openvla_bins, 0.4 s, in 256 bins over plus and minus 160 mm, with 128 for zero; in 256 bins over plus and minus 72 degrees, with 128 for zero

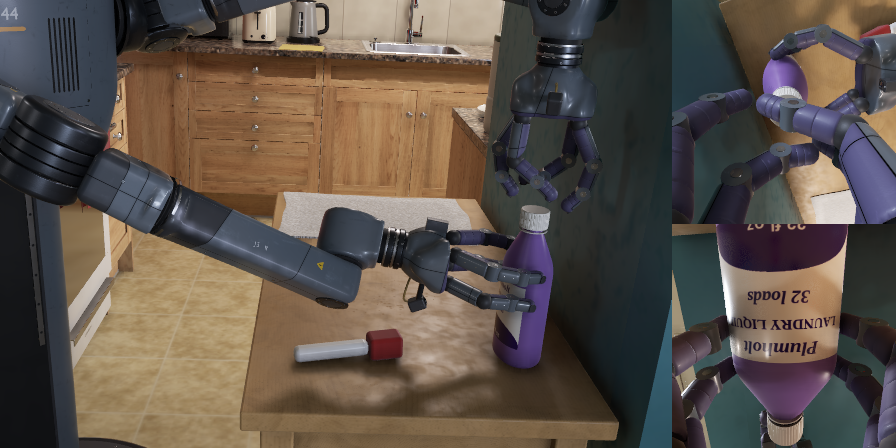R 273 75 1089, 98 20 -3, 10 -33 94, 90, tips 22 -54 176, 22 55 176, -22 51 176, -22 -54 176. L 287 -44 1047, -4 94 33, -96 -13 25, 5, tips 23 -14 163, 22 -39 176, -22 23 156, -22 39 176. Camera 555, 5 -94 -34

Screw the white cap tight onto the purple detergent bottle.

128 128 128 128 128 128 128 128 103 132 128 163 136 128 164 137 128 91 137 127 115 124 128 128 128 70 127 165 138 128 131 128 128 82 144 128 125 128
